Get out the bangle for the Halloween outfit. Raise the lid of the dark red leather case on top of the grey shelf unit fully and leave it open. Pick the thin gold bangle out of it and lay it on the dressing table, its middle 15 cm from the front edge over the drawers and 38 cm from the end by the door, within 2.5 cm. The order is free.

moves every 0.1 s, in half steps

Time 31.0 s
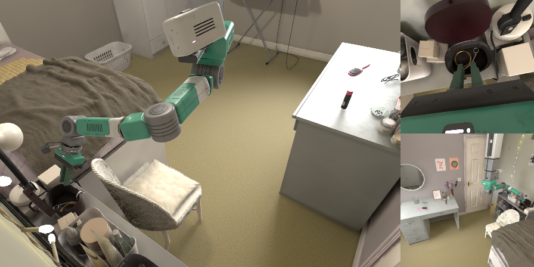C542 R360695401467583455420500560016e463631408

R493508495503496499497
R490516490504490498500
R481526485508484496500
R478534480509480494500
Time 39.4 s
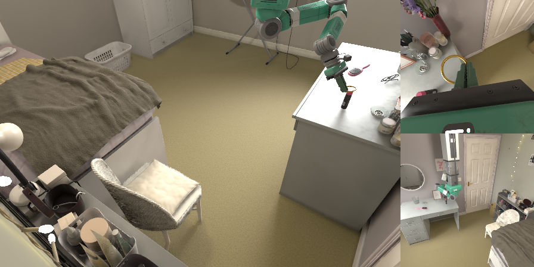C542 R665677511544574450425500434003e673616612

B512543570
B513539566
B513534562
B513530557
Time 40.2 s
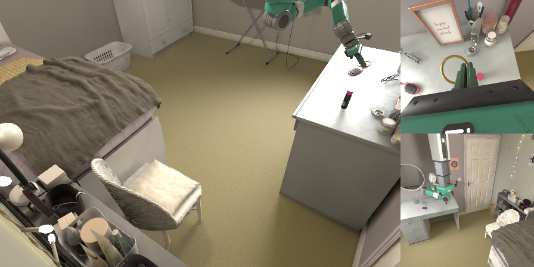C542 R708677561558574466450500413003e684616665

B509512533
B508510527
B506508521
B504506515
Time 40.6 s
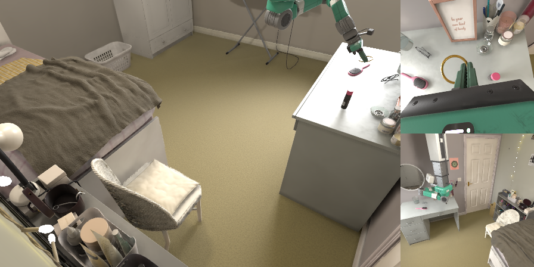C542 R718677576561574472458500409003e684616676

B503503510
hold
hold
hold
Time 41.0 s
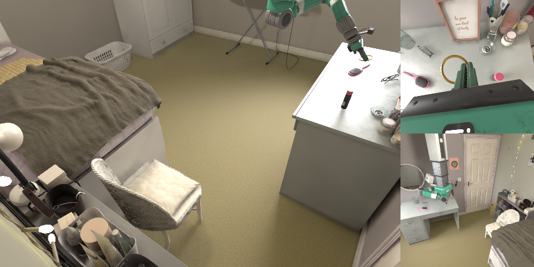C542 R719677578561574472459500409003e684616679

hold
hold
hold
R495518507501500503500
R491538513503498507500
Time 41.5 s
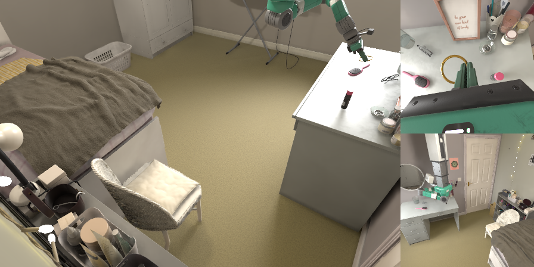C542 R719679578560575473459500409003e684616679

R484564523505498511500
R481582531505498513500
R477600537506496516500
R473606540507496517500
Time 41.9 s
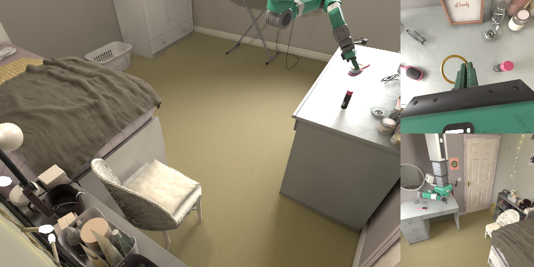C542 R715696584553581477461499408003e684624681

R473608540509496518500
R473608542509496518500
R476606539507496517500
R478600531506498516500
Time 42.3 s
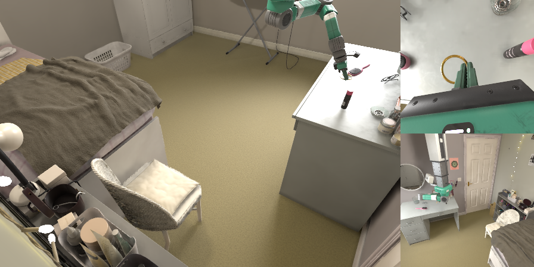C542 R710714591545588482463500407003e684634684

R484594520505498511500
R490584515503498507500
R494566508
R498546503
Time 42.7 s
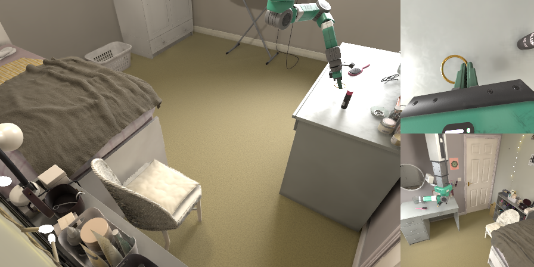C542 R708732595540590485464500407003e683644683

R500524500
hold
hold
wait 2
R500500500
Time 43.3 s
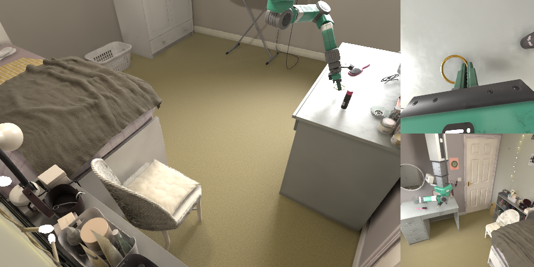C542 R708734595540590485464500407003e683646683

R500504500
R500510500
R501512498
R500512500
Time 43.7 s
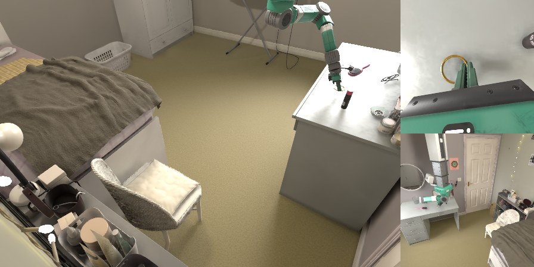C542 R708736595540590485464500407003e683648683

R500512500
R500512500
R500512500
R500512500
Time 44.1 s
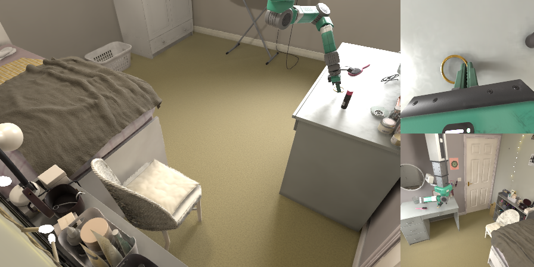C542 R708739595540590485464500407003e683649682

R500512500
R500510500
R500512500
R499512502
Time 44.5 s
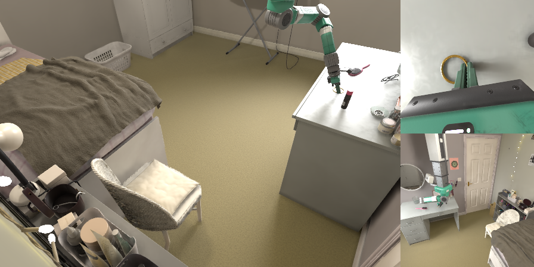C542 R708740595540590484464500407003e683650682

R500500500
hold
hold
hold
hold
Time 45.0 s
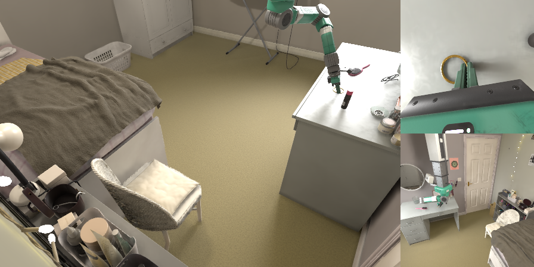C542 R708740595540590485464500407003e683650682

hold
R499500502500500500517
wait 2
R500500500
R500496500
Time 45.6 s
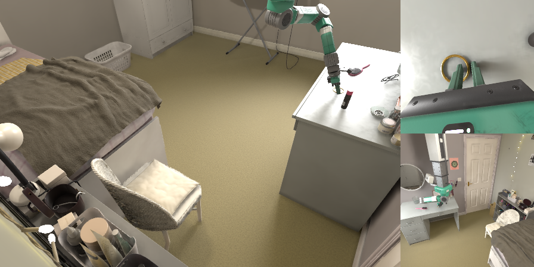C542 R708740595540590484464500407020e683650682

R498478499
R498454499499502497540
R497428501497502491540
R494408501496500485537
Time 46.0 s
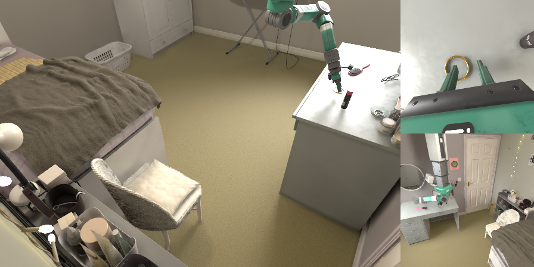C542 R708732595542589483463500407055e683646684

R491400503493500478500
R491404503491500474500
R489424505490500479500
R493446503493500485500
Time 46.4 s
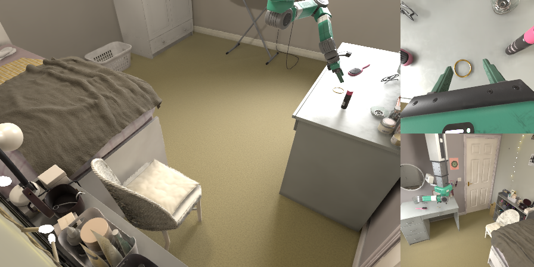C542 R705714596555581479464500407070e680638690

R497474501
R500490500
R501498498501500498500
hold
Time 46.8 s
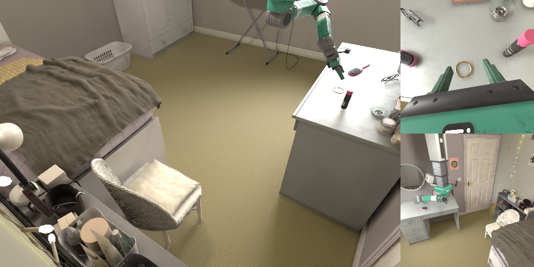C542 R705711596557579478464500407070e679637691

hold
hold
hold
hold
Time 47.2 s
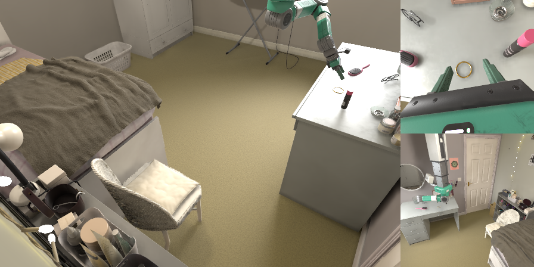C542 R705710595557579478464501407070e679637690

hold
hold
hold
hold
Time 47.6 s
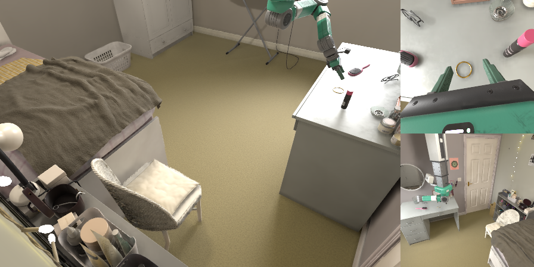C542 R705711595557579478464501407070e679637690

done
